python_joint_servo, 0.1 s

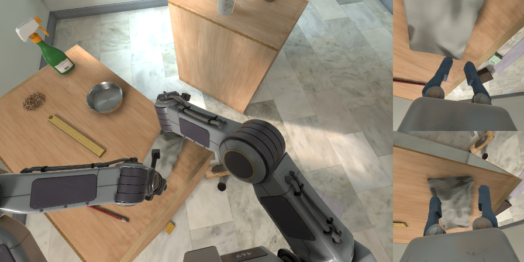R joints 114 -21 33 57 37 -51 24, 459 16 928, 0 0 -100, -37 -93 0, 72. L joints 120 20 58 131 57 -8 -15, 272 109 917, 0 0 -100, -52 -86 0, 22. Torso joints 487. Base. Camera 215 -11 1504, 36 -7 -93, -19 -98 0
right.servo_j([1.982, -0.371, 0.577, 0.997, 0.641, -0.885, 0.422])
right.gripper.move(0.072)
left.servo_j([2.087, 0.346, 1.016, 2.288, 0.987, -0.140, -0.267])
left.gripper.move(0.022)
torso.move(0.487)
base.move(0.000, 0.000, 0.000)

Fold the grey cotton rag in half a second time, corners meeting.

right.servo_j([2.085, -0.309, 0.688, 1.282, 0.576, -0.676, 0.342])
right.gripper.move(0.032)
left.servo_j([2.114, 0.388, 0.964, 2.284, 0.964, -0.146, -0.607])
left.gripper.move(0.031)
